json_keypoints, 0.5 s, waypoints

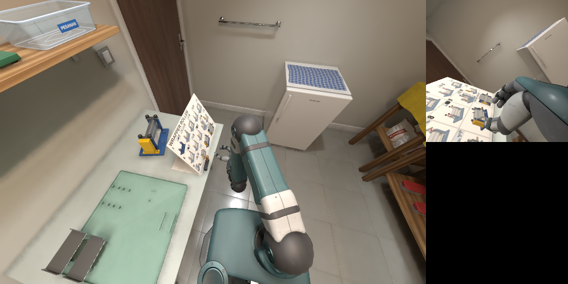R 486 255 84, 43 89 -14, 90 -43 0, 34, tips 15 22 124, 21 71 126, 4 72 126. Base. Camera 17 189 803, 58 13 -80, 21 -98 0
{"arm": {"points": [434.0, 147.7, 101.4, 461.1, 266.4, 84.0, 510.0, 242.9, 84.1], "thumb": [14.9, 22.2, 124.3], "index": [20.8, 71.2, 125.6], "middle": [3.7, 71.9, 125.6]}, "base": [0.0, 0.0, 0.000]}

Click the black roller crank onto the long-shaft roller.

{"arm": {"points": [431.6, 147.6, 102.6, 458.7, 266.4, 85.3, 507.7, 242.8, 85.5], "thumb": [14.1, 22.2, 124.2], "middle": [3.5, 72.2, 125.3]}, "base": [-89.9, 0.0, 0.000]}
